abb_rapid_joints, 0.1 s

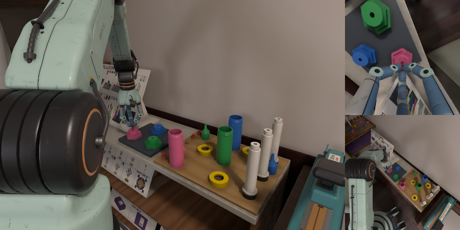R joints -57 44 87 -7 45 -73, 290 485 80, -1 1 -100, -71 71 2, 4, tips 0 -10 146, 8 5 146, -9 5 146. Torso joints 284. Base. Camera -22 -268 448, 52 75 -40, 81 -59 -5
MoveAbsJ [-56.8,44.5,86.7,-7.1,44.8,-73.2], vmax, fine, tool0;
g_MoveTo 4.2;
Set_thumb [0.0,-10.3,146.0];
Set_index [8.3,4.9,146.4];
Set_middle [-9.1,4.9,145.9];
Set_torso [283.8];
Set_base [0.0,0.0,0.0];

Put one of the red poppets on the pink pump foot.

MoveAbsJ [-56.4,44.6,87.2,-6.2,43.7,-74.2], vmax, fine, tool0;
g_MoveTo 0.0;
Set_thumb [0.0,-8.4,144.9];
Set_index [4.5,2.0,144.0];
Set_middle [-5.4,3.3,144.0];
Set_base [-0.1,-0.1,0.0];
